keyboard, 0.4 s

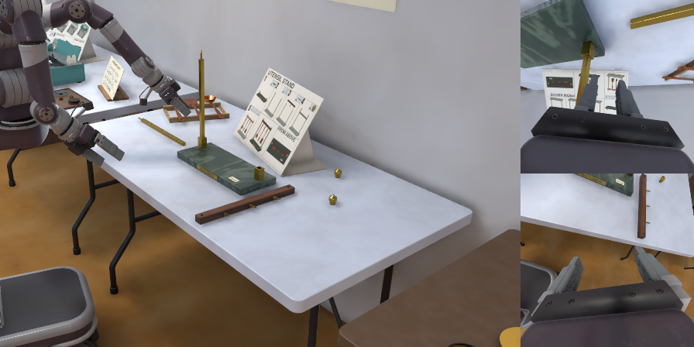R -416 687 1546, 65 71 28, 71 -44 -55, 94. L -252 702 2028, 62 76 20, -24 -6 97, 34. Base. Camera 1622, 1 42 91, 100 -3 0

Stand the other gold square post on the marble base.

L> a35 f29 w76 k3 e26 j4
